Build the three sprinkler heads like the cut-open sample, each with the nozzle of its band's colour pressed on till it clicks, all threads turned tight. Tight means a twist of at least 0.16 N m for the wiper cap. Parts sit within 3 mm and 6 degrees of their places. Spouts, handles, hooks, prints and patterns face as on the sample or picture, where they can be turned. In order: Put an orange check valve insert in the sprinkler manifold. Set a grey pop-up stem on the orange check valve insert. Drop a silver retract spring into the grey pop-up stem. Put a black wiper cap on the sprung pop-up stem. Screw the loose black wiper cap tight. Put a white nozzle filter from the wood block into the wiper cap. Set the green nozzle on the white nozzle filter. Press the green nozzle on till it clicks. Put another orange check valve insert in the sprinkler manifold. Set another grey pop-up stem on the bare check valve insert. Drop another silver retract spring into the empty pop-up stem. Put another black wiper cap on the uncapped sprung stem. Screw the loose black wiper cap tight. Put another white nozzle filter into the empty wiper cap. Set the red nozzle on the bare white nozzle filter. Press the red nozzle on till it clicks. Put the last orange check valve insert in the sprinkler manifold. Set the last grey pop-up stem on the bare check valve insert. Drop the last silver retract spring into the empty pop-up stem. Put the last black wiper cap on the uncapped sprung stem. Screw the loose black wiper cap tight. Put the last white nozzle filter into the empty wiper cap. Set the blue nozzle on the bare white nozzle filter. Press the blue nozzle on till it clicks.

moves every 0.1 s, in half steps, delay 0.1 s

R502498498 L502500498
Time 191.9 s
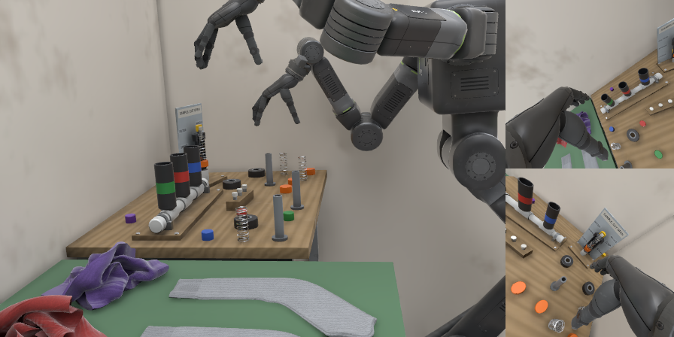C512 R515554654500600500401500517096t515488623i521606624m504606625r487607622l472604602e583567665 L488508548500600500599500484096t515512623i521394624m504394625r487393622l472396602e542497480

B500504494
B499515480
B497531461
B497544446
B497551438
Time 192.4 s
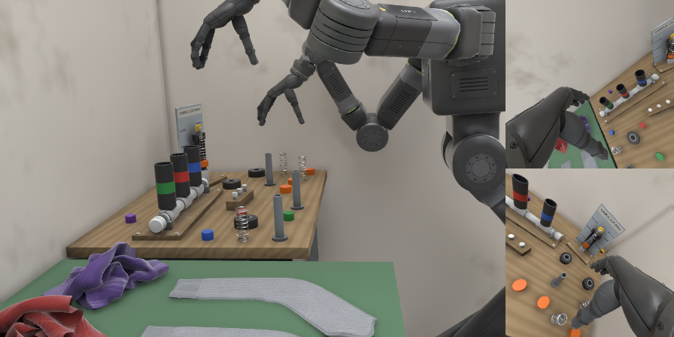C512 R520554654500600499403500524096t515488623i521606624m504606625r487607622l472604602e587567662 L485508551500600499597500477096t515512623i521394624m504394625r487393622l472396602e536497479

B497551438
B497544446
B498530462
B500514482
hold
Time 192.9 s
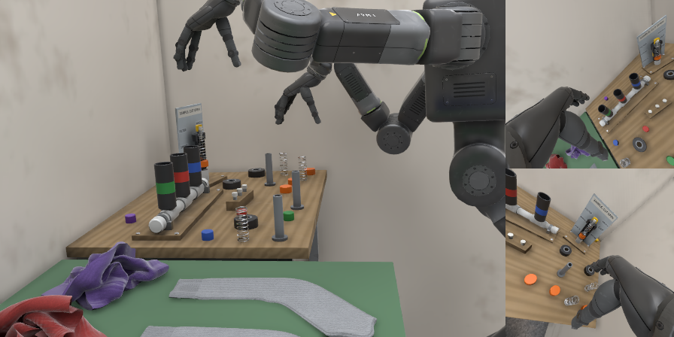C512 R530553648500600500409500541096t515488623i521606624m504606625r487607622l472604602e599567644 L477508552501600500592500460096t515512623i521394624m504394625r487393622l472396602e514497476

hold
hold
hold
hold
hold
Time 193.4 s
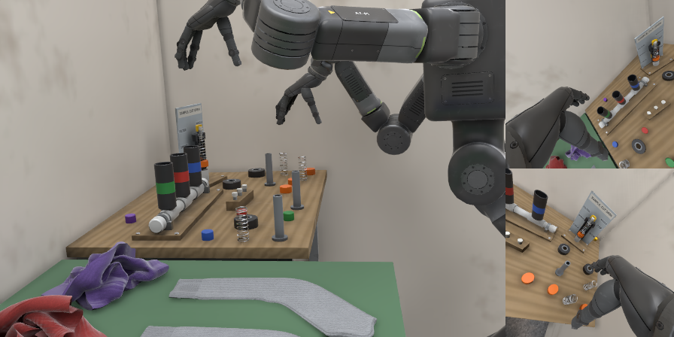C512 R531554650500600500409500541096t515488623i521606624m504606625r487607622l472604602e599567644 L478508554500600500591500460096t515512623i521394624m504394625r487393622l472396602e513497476

hold
hold
hold
hold
R525514503t500502501i500498501m500498500r500498500l500499501
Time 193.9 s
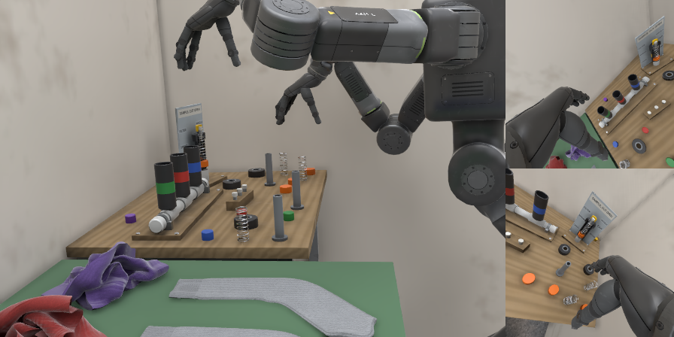C512 R531554650500600500409500541096t515488623i521606624m504606625r487607622l472604602e599567644 L478508554500600500591500459096t515512623i521394624m504394625r487393622l472396602e513497475

R550530508t500507501i500493501m500492500r500492500l500495503
R576548514t500511501i500489501m500488500r500488500l500492504
R590558517t500512500i500487500m500488500r500488500l501492504
R599566517t500512500i500489500m500488500r500488500l501492504
R599566517t500512500i500489500m500488500r500488500l500492503
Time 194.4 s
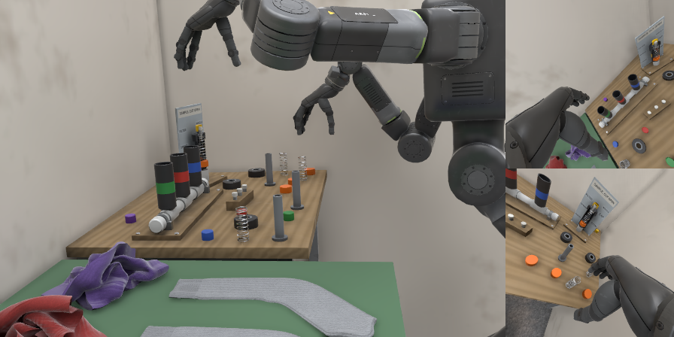C512 R545564652500600500409500541076t515501624i521592625m504593625r488593622l472596607e614573643 L478508554500600500591500459096t515512623i521394624m504394625r487393622l472396602e513497475

R597564518t500514500i500488500m500488500r500488500l500491502
R599566517t500513500i500488500m500488500r500488500l500489501
R596566516t500506500i500498500m500498500r500495500l500492500
R596568514t502524495i500488498m500494498r500495500l500492500
R594572511t500501500i500497500m500496500l500498500e630484426
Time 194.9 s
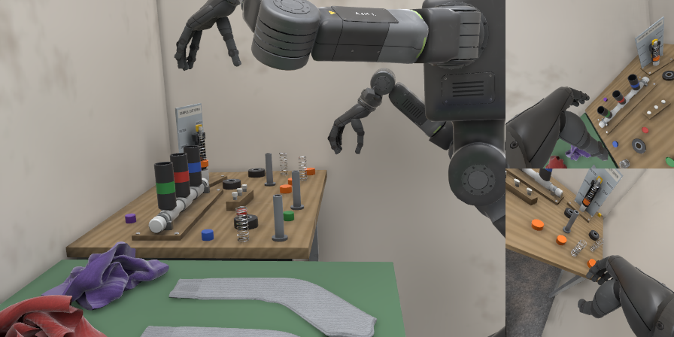C512 R569580656500600500409500541046t515518624i521578626m504579625r488577622l472581609e648578635 L478508554500600500591500459096t515512623i521394624m504394625r487393622l472396602e513497475

R593576507t500508498i500493499m500495499l500497500
R588580500t499491502i500503501m500499501
R583582498
R578586491
R574590486
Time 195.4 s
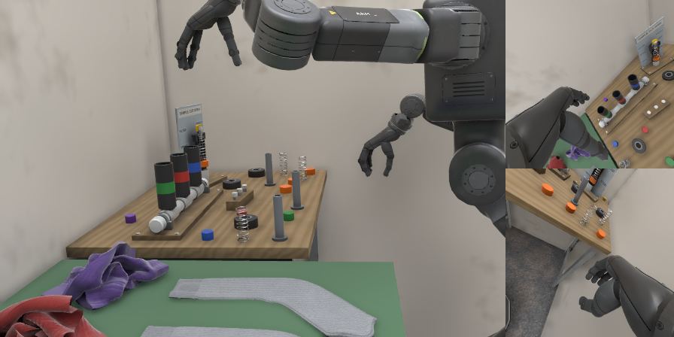C512 R591599657500600500409500541038t515521624i521574626m504575625r488575622l472577609e677571616 L478508554500600500591500460096t515512623i521394624m504394625r487393622l472396602e513497475

R569594478e570444449
R565596473e560446462
R557596469e544454470
R551598465e533462481
R545598461e525472486
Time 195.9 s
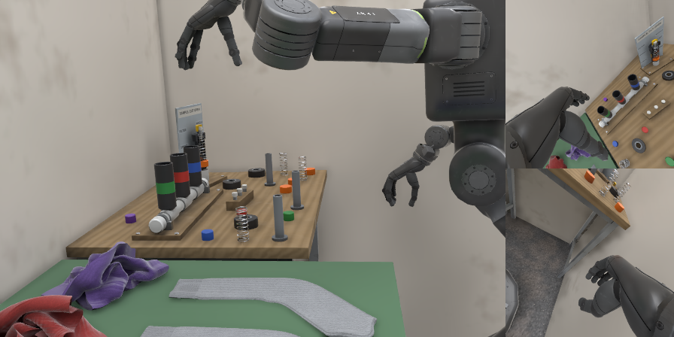C512 R607622651500600500409500541039t515520624i521574626m504575625r488575622l472577609e693559604 L478507554500600500591500459096t515512623i521394624m504394625r487393622l472396602e513497475

R544600457e512486482
R540600454
R540600454
R540600454
R539598457
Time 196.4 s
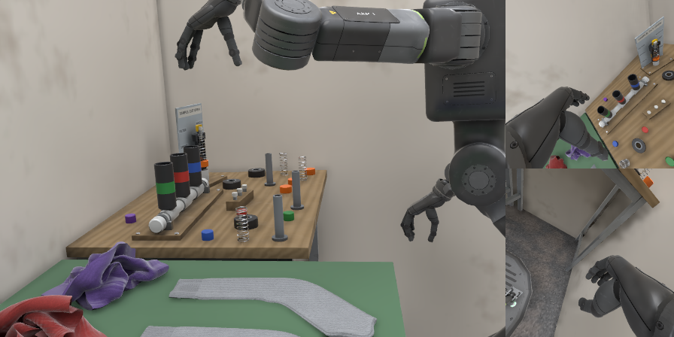C512 R618647640500600500409500541039t515520624i521574626m504575625r488575622l472577609e696556600 L478508553500600500591500459096t515512623i521394624m504394625r487393622l472396602e513497475

R538600455
R538598455
R539594457
R534586461
R527570470
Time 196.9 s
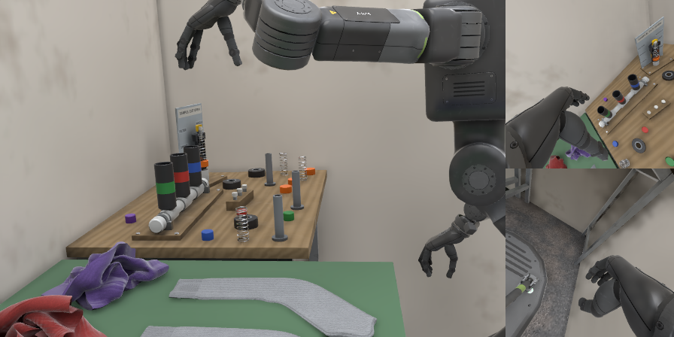C512 R627671629500600500409500541039t515520624i521574626m504575625r488575622l472577609e692560602 L478508554500600500591500459096t515512623i521394624m504394625r487393622l472396602e513497475

R521550477500500500500
R511526489
hold
hold
hold
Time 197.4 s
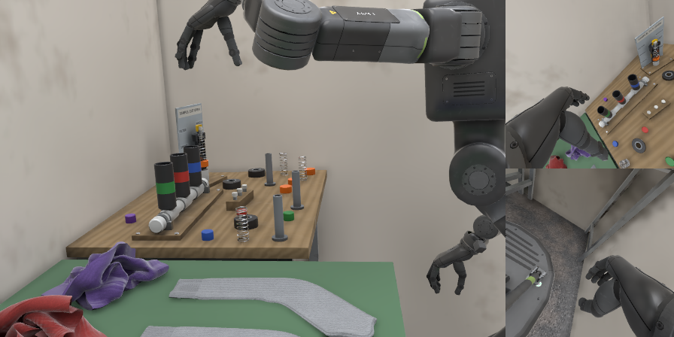C512 R631680625500600500409500541039t515520624i521574626m504575625r488575622l472577609e688564605 L478508554500600500591500459096t515512623i521394624m504394625r487393622l472396602e513497475

hold
R500500500 B501499499
B506493493
B516481481
B525469469
B530463463
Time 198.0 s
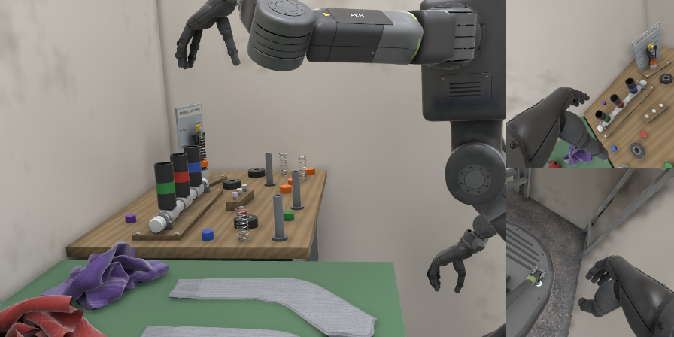C512 R632679629500600501410499544039t515520624i521574626m504575625r488575622l472577609e688564607 L477507562500600501590500457096t515512623i521394624m504394625r487393622l472396602e510497482

B528465466
B520475476
B508489489
hold
hold
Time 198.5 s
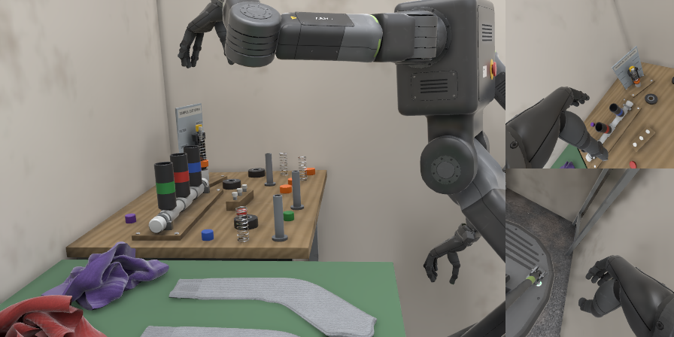C512 R634680645500600499414500552039t515520624i521574626m504575625r488575622l472577609e689564617 L474508594500600499586500449096t515512623i521394624m504394625r487393622l472396602e499497510

hold
hold
hold
hold
hold
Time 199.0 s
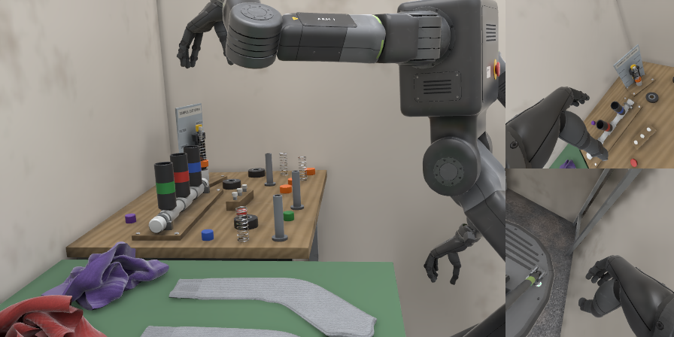C512 R634680644500600500414500551039t515520624i521574626m504575625r488575622l472577609e688564617 L474508592500600500586500449096t515512623i521394624m504394625r487393622l472396602e499497510

hold
hold
hold
hold
Lr500503501
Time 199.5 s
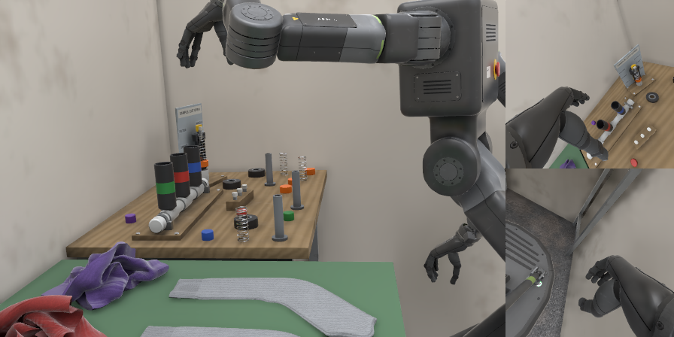C512 R634680644500600500414500551039t515520624i521574626m504575625r488575622l472577609e688564617 L474507591500600500586500449096t515512623i521394624m504394625r487393622l472396602e499497509

Li501500500m501500500r500525500l501510505
Li502500500m502500500r501555484l504540505
Li502500500r502559458l507562483
Lr502537446l506551456
Lr501512463l503524456
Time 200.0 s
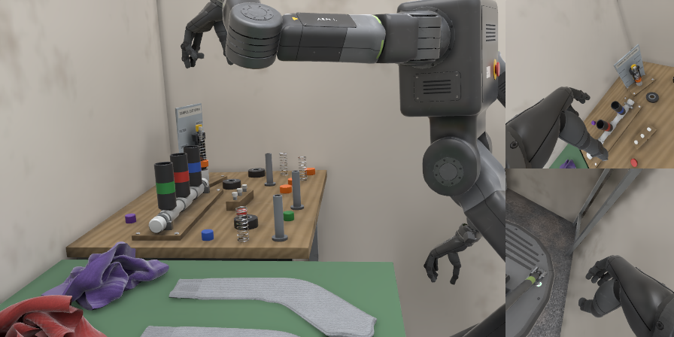C512 R634680644500600500414500551039t515520624i521574626m504575625r488575622l472577609e688564617 L474507591500600500586500449096t515512623i523395624m506394625r489456593l477451598e499497509

Lr501501485l500502474
Lr500500496l500500494
L498506501t500497501i501506501m500503500r500500498l500499497
L509524509500506500500t500491501i501512501m500509500
L523546517500512500500t500489501i500514501m500512500
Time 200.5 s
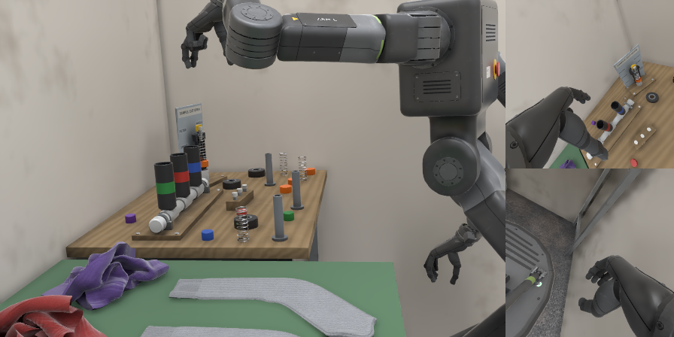C512 R634680644500600500414500551039t515520624i521574626m504575625r488575622l472577609e688564617 L474508591500600500586500449096t515511624i524399625m506396625r490460566l478461561e499497509

L536570526500518500500t500489500i500512500m500512500
L544582531500520500500t500488500i500511500m500512500l501500499
L548592536500522500500t500488500i500511500m500512500
L549592537502522499500t500487500i500504500m500512500
L551594536501522497500t500495500i500505500m500505500
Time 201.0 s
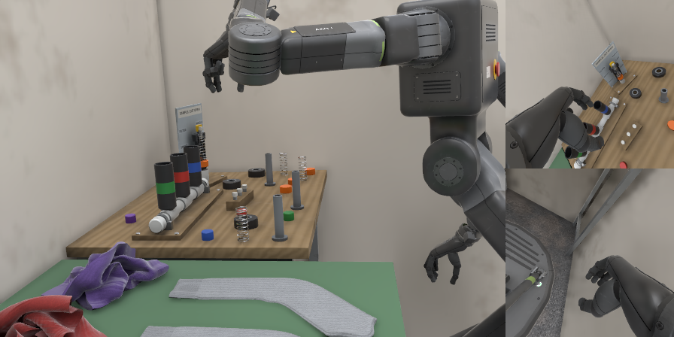C512 R634680644500600500414500551039t515520624i521574626m504575625r488575622l472577609e688564617 L485526599499600500577500436059t515491624i524418626m506415625r490460566l479461560e499505509

L548592536499522498500t500496500m500505500e501538511
L548592536500524500500t500501500i500501500m500501500e501536511
L548594536500524500500t500486498i499506499m500508498r500500499l500500499
L548594536502522499500t500498500i500501500m501501500r501500500l500501500
L548592536502522499500t500491499i500506499m500505499r500500499l500500499
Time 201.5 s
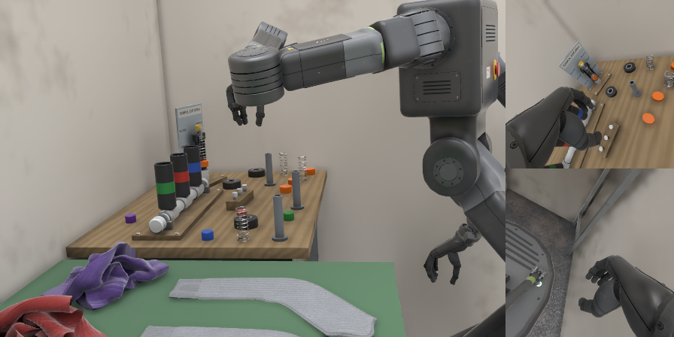C512 R634680644500600500414500551039t515520624i521574626m504575625r488575622l472577609e689564617 L498549607500600499563499422042t515481624i523424625m506424624r490460566l479461559e500515511

L548594536502522499500t500505501i500498500m500497501r500500501l500500501
L547594534500522500500i500498500
L547594534500524500500m500497501
L545592533500522500500t500502500e511544526
L540588529500520500500
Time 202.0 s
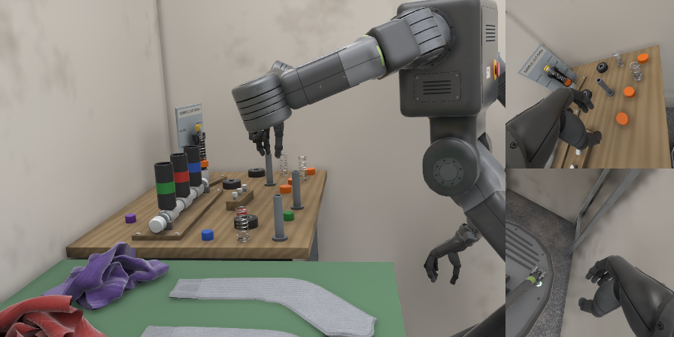C512 R634680644500600500414500551039t515520624i521574626m504575625r488575622l472577609e689564617 L510571616500600500547500412047t515484625i523422625m506422625r490460566l478461560e502528517

L536580526500518500500
L525566518502516499500
L515548512502512499500
L505526504
hold
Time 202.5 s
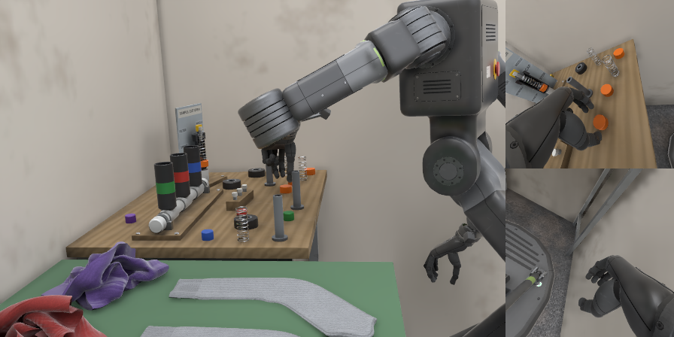C512 R634680644500600500414500551039t515520624i521574626m504575625r488575622l472577609e688564617 L517588621500600500535500406047t515484624i523422625m506422626r490460566l478461560e504536522

L497500499
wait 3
L496500500
L493500499
hold
hold
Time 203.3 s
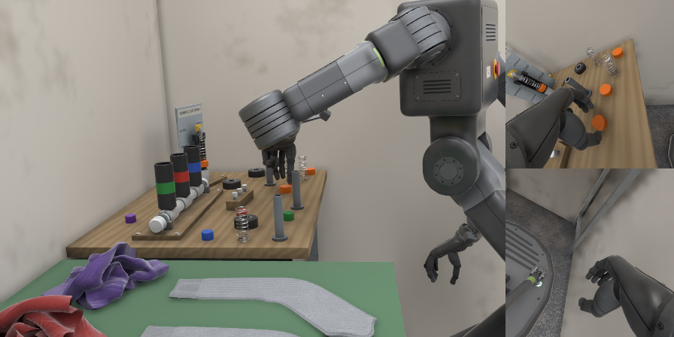C512 R634680644500600500414500551039t515520624i521574626m504575625r488575622l472577609e688564617 L517588621500600500535500406047t515484624i523422625m506422626r490460566l478461560e505537522

hold
L500514500500504500500t500496500i500503500m500504500
L500526500500506500500t500495500i500504500m500505500
L500532500t500495500i500505500m500505500
L498526501t500495500i500504500m500505500
L498518501500498500500t500496500i500504500m500505500
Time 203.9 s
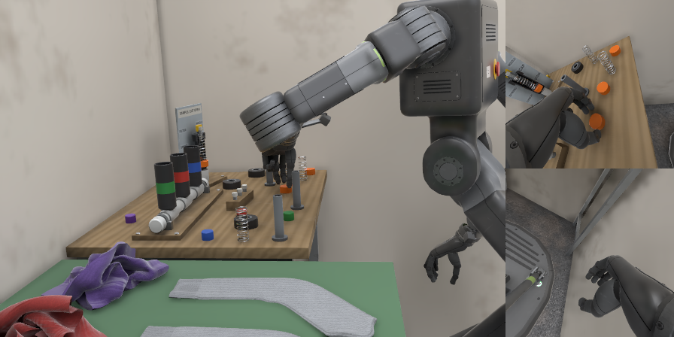C512 R634680644500600500414500551039t515520624i521574626m504575625r488575622l472577609e688564617 L517592621500600500532500405039t515480624i523426625m506426626r490460566l478461560e505538521

L497510499t500496500i500504500m500505500
L497504499500498500500t500496500i500504500m500505500
L497502499500498500500t500496500i500504500m500505500
Lt499500500i500504500m500501500
L499500498499498498500t500497499i500501500m500502499
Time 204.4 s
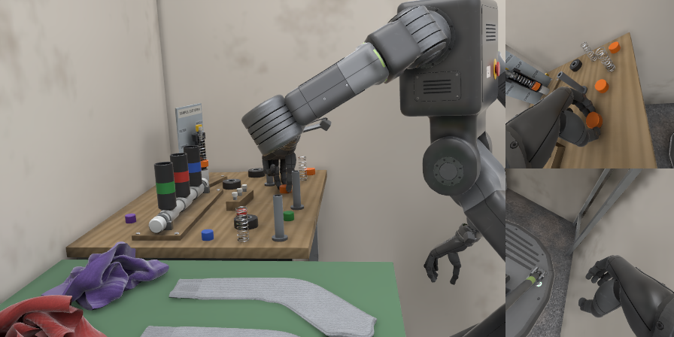C512 R634680644500600500414500551039t515520624i521574626m504575625r488575622l472577609e688564617 L517594621500600500534500406028t515476625i524432625m506433626r490460566l478461560e506540522

L499490498t500491498i500502499m500504498r500500498l501500498
L496476497500498500500t501485496i499504498m500507497r500500497l501500497
L483462489501496502500t501484496i499506498r500500497e490476489
L469456476500494500500m500507498r500500497l501500497e487468475
L450450456500492500500t501486497r500500497e487458455
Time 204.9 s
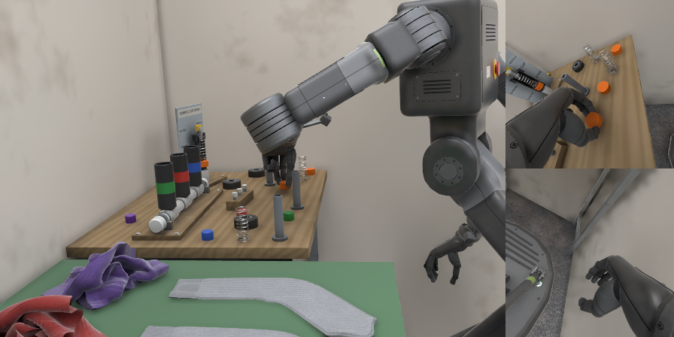C512 R634680644500600500414500551039t515520624i521574626m504575625r488575622l472577609e688564617 L517590621500600500535500406026t515474624i523432625m506434625r490460564l479461558e505538521

L436446443499490498500r500500497l501500498
L427444435500488500500m500508497r500500497l500500498
L424446434500488500500
L424450434500488500500r500499497l500500498
L422450433500488500500
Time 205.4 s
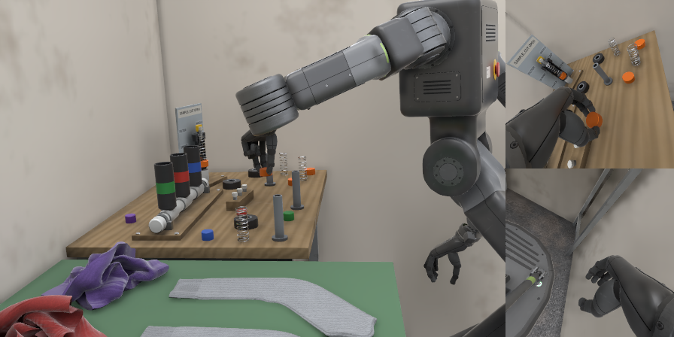C512 R634680644500600500414500551039t515520624i521574626m504575625r488575622l472577609e689564617 L503578607500600500543500410026t515474624i524432625m506434625r490460560l479461554e504527507

L422452430499488498500
L422454430499488498500r499499499l500499499
L421456431500486500500
L421458431500486500500e519462451
L420458429500488500500r500499499l500499499e520462456
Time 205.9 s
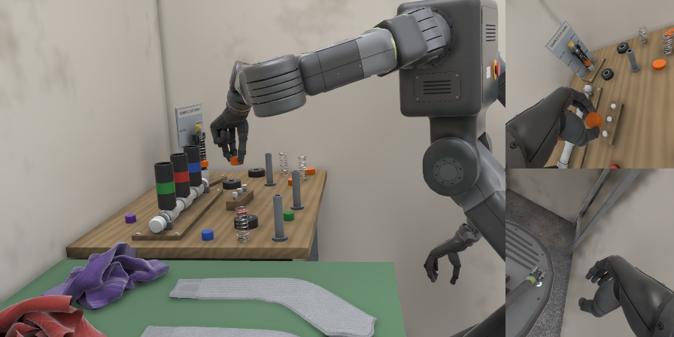C512 R634680644500600500414500551039t515520624i521574626m504575625r488575622l472577609e689564617 L484566591500600500553500415026t515474624i524432625m506434625r490459557l479460552e508518493

L419460428500488500500
L419462428500488500500
L419464428500488500500r500499499l500499499
L419468428500488500500
L419472428500488500500
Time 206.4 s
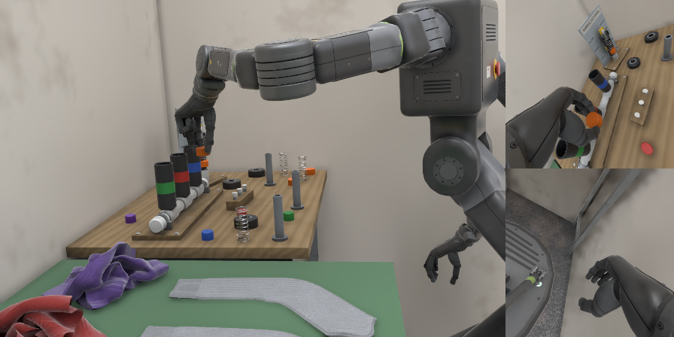C512 R634680644500600500414500551039t515520624i521574626m504575625r488575622l472577609e688564617 L465556574500600500561500421026t515474624i524432625m506434625r490458556l478459551e512511484

L421482431500488500500
L428492436500490500500
L446508454498492501500
L464518470498494501500
L482518487
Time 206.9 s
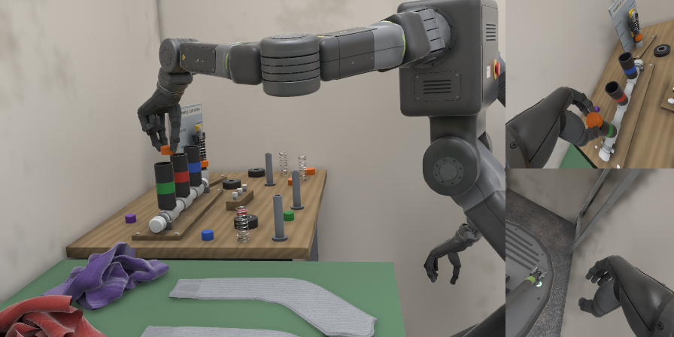C512 R634680644500600500414500551039t515520624i521574626m504575625r488575622l472577609e688564617 L448552558500600500568500427026t515474624i524432625m506434625r490457556l478458551e513510481

L493510495500498500500
L497504499
L497502499
hold
hold
L497506499
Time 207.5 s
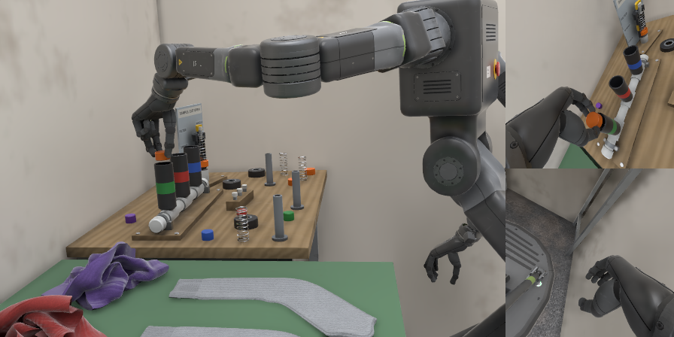C512 R634680644500600500414500551039t515520624i521574626m504575625r488575622l472577609e688564617 L446554556500600500569500428026t515474624i524432625m506434625r490457556l478458551e514511481

L496512500498500501500
L497518499
L496520500
L497514499
hold
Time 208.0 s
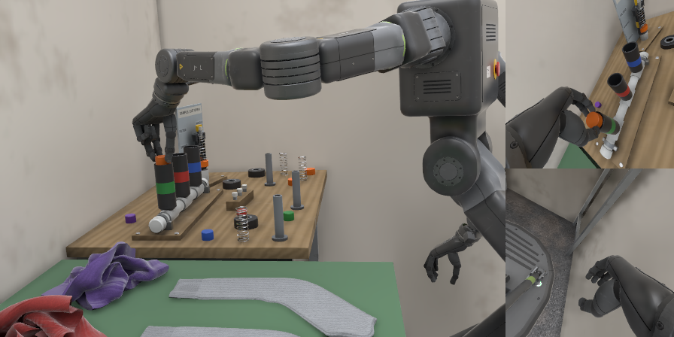C512 R634680644500600500414500551039t515520624i521574626m504575625r488575622l472577609e688564617 L446557556499600499569500428026t515474624i524432625m506434625r490457556l478458551e514511481

L497502499
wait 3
L497502499500502500500t501489497i500504499m500506498
Lt500496500i500501500m500502500
L497502499500502500500t500501500i500499500m500499500
L496500500500502500500t500501500i500499500m500499500
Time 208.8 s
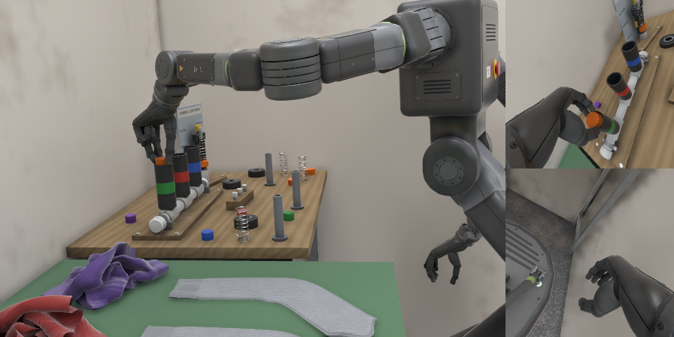C512 R634680644500600500414500551039t515520624i521574626m504575625r488575622l472577609e688564617 L446558556499600499569500427027t515475625i524432625m506433626r490457556l478458551e514511481

Lt500502500i500498500m500498500
L497498499t500502500i500497500m500498500
L497498499t500505500i500494500m500493500r500501502l500501501
Lr500503503
Lr500502506l501502505
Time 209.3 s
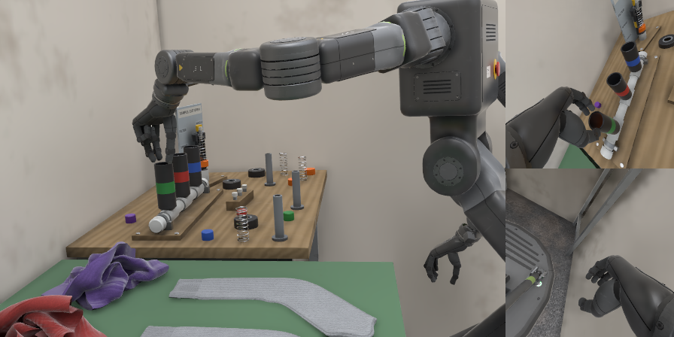C512 R634680644500600500414500551039t515520624i521574626m504575625r488575622l472577609e688564617 L446557556499600499568500427037t515479625i524427625m506428626r490458557l478459551e514511481

Lt500502500r500501504l501501503
Lr500500503l501501506
Lr500500502
L497496499t500495500i500504501m500505500r500500505l500501504
L497484499r500500504
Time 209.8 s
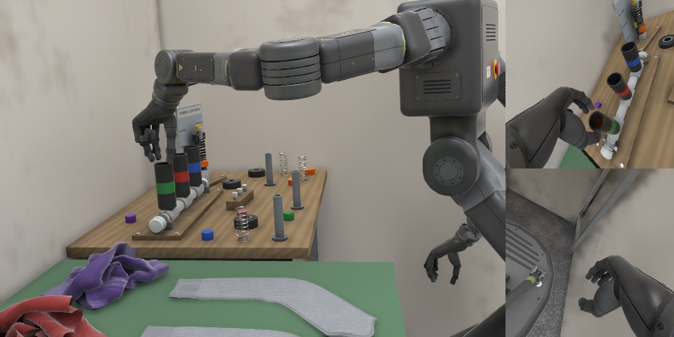C512 R634680644500600500414500551039t515520624i521574626m504575625r488575622l472577609e688564617 L446557556499600499568500427042t515482625i524425625m506425626r490460563l479461558e514511481

L506476511i500504500
L518476529502502499500t500495499m500503499l501500500
L533484555501506497500t500499500m500500499l501500500e493494508
L547494577499510498500t500501500e485496519
L559502591500512500500m500499500e482500525
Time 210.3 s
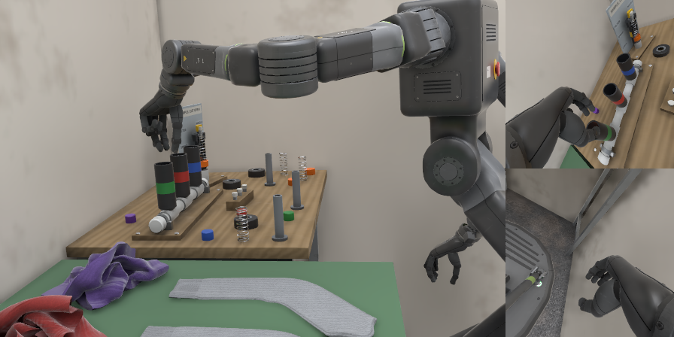C512 R634680644500600500414500551039t515520624i521574626m504575625r488575622l472577609e688564617 L451553563500600499566500425030t515475624i524430625m506430625r490460566l479461559e513511483

L564508595500512500500t500501500
L563510593502512499500
L563512593501512497500
L561514594501512497500
L561514594500512500500
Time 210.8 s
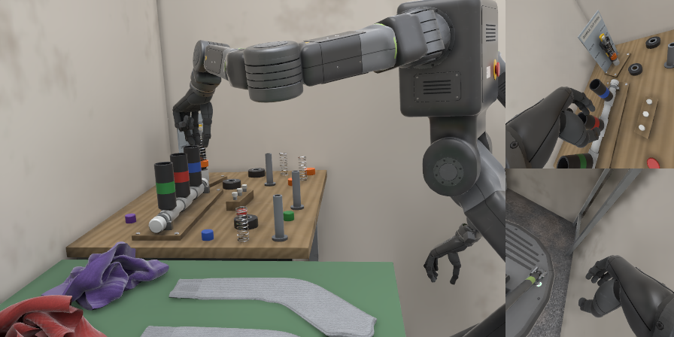C512 R634680644500600500414500551039t515520624i521574626m504575625r488575622l472577609e688564617 L467554586500600499558500419032t515477624i524430625m506430625r490460566l479461559e507513492

L561516594500512500500
L562518592500512500500e476512567
L563518593502512499500e479512572
L560518593502512499500e482514577
L560520593502512499500e486516580
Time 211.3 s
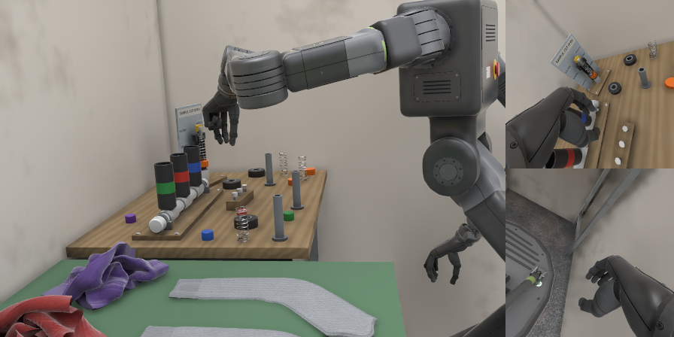C512 R634680644500600500414500551039t515520624i521574626m504575625r488575622l472577609e689564617 L482558609500600500550500413032t515477624i524430625m506430625r490460566l479461559e501517508

L562522592500512500500
L562520592500512500500
L563524593500512500500
L558526589502512499500
L556526584502512499500
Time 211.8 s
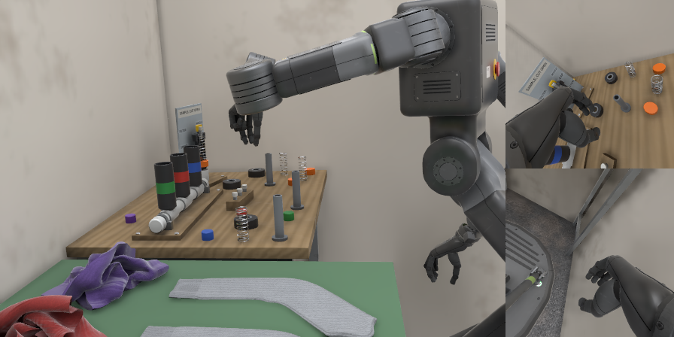C512 R634680644500600500414500551039t515520624i521574626m504575625r488575622l472577609e688564617 L498563632500600499541499409032t515477624i524430625m506430625r490460566l479461559e499521529

L544526567502508499500
L533526550500506500500e509510552
L518522529500504500500
L505510513
hold
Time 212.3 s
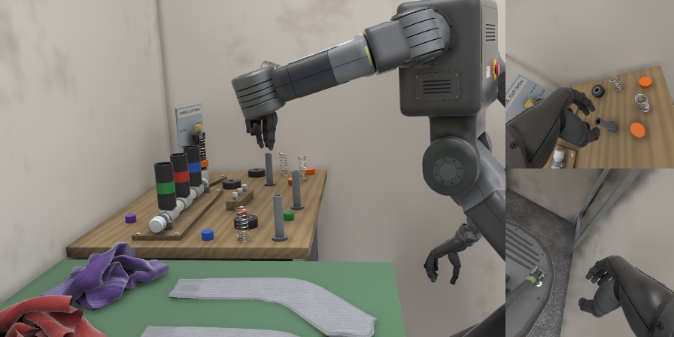C512 R634680644500600500414500551039t515520624i521574626m504575625r488575622l472577609e688564617 L507569645500600499535499406032t515477624i524430625m506430625r490460566l479461559e501525544

hold
L498514501502504499500t500497500i500502500m500502500
L500526500502506499500t500495500i500505500m500505500
L500534500
L497528499500500500500t500496500i500505500m500505500
L497520499t500496500i500505500m500505500
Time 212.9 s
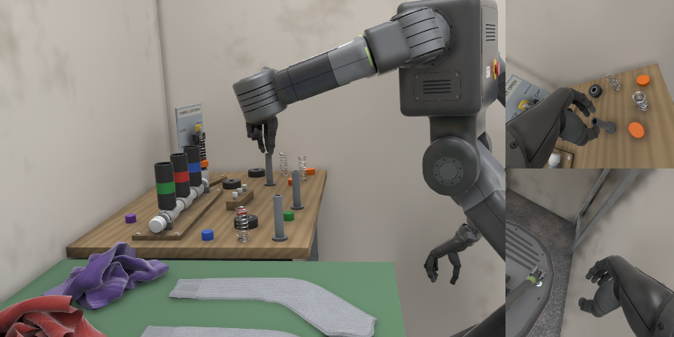C512 R634680644500600500414500551039t515520624i521574626m504575625r488575622l472577609e688564617 L508573645500600500533500405024t515473624i524434625m506434625r490460566l479461559e501527544

L497510499500498500500t500496500i500505500m500505500
L497504499500498500500t500496500i500505500m500505500
Lt500496500i500505500m500505500
L497500499500498500500t500501500i500505500m499500500
Lt500498500i499501500m500501500
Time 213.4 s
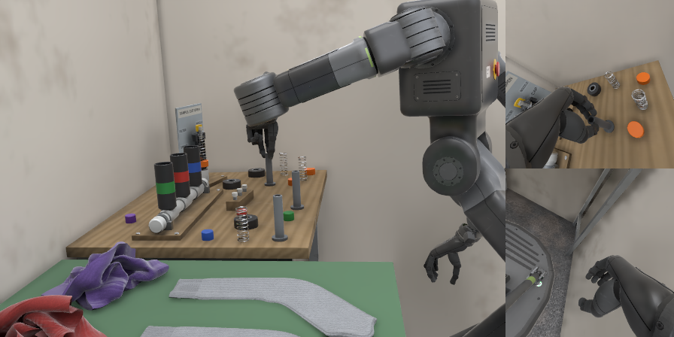C512 R634680644500600500414500551039t515520624i521574626m504575625r488575622l472577609e688564617 L508576645500600500534500406013t515469625i524440626m507440626r490460566l479461559e502529544

L497490499500498500500t500492498i499502499m500503499r500500499
L496476497t501487496i499503498m500506498r500500497l500500497
L490458489500496500500t501490497m500505498l501500497
L482446478500494500500t500490497i499505498r500500497
L466438457500492500500r500500497l501499497
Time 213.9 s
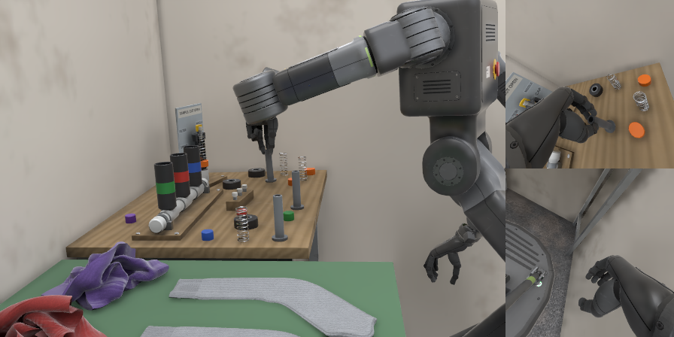C512 R634680644500600500414500551039t515520624i521574626m504575625r488575622l472577609e688564617 L507572645500600500535500406011t516467624i524441625m506440626r490460564l479461557e501527544

L453436437499490498500m499506497e483460441
L444436423499490498500r500500497l500500498e485458429
L441442418499490498500r500500497l500500498e489462424
L440448416500490500500e496468423
L439454415500488500500e500470419
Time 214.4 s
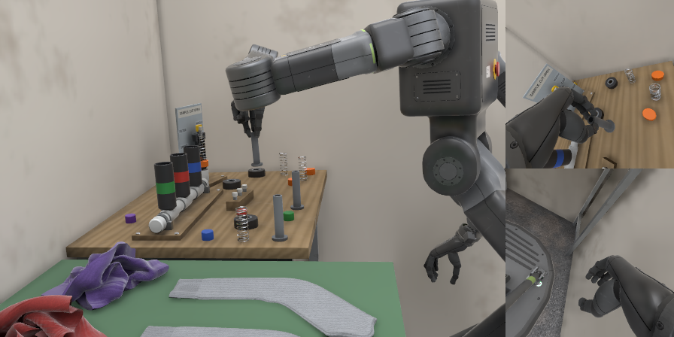C512 R634680644500600500414500551039t515520624i521574626m504575625r488575622l472577609e688564617 L497557630500600500543500410011t516467624i524441625m506441625r490460560l479461554e498518530

L438454413500488500500m500505498r500499498l500499499
L436458414499488498500
L435460412499490498500
L435464412500490500500r499499499l500499499
L434464410500488500500
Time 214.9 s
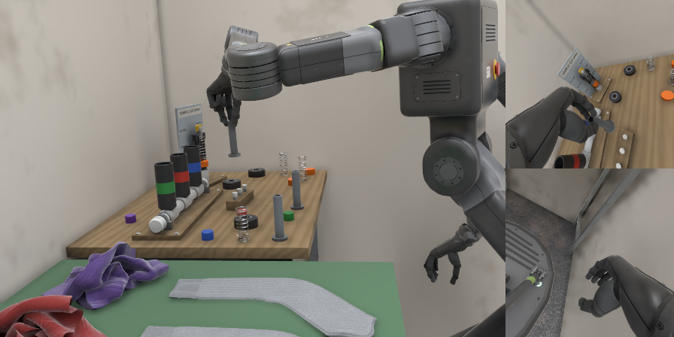C512 R634680644500600500414500551039t515520624i521574626m504575625r488575622l472577609e689564617 L483546609500600500551500414011t516467624i524441625m506441625r491459557l479459552e499512511

L437466411500488500500
L434468410499488498500r500498499
L434470410499490498500
L434472408498490501500e526478443
L434474408498490501500
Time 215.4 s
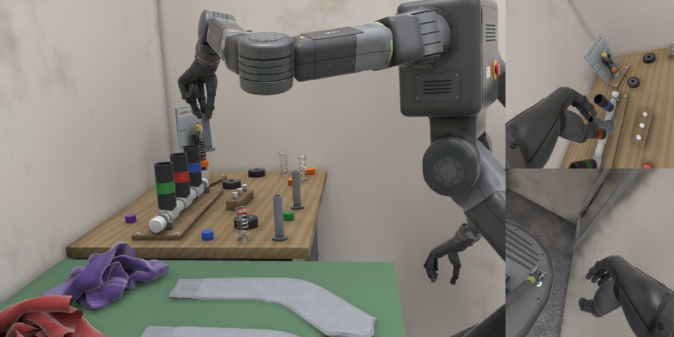C512 R634680644500600500414500551039t515520624i521574626m504575625r488575622l472577609e688564617 L467537587501600500559500419011t516467624i524441625m506441625r490457556l478459551e504509496

L433480407500488500500
L434486408500488500500
L435494412500488500500
L443502422500490500500
L458516441500492500500
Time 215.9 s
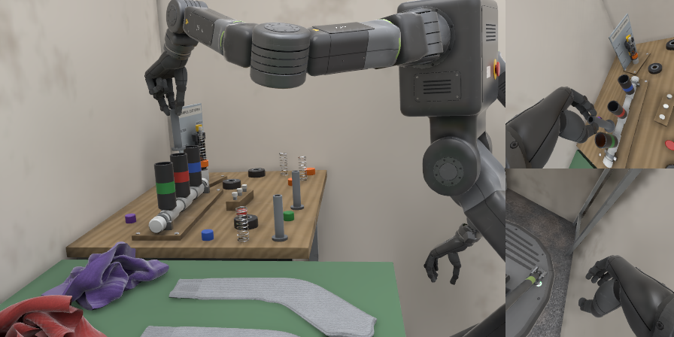C512 R634680644500600500414500551039t515520624i521574626m504575625r488575622l472577609e688564617 L452533565500600500566500425011t516467624i524441625m506441625r490457556l478459551e510506486

L471524463
L484520483
hold
hold
hold
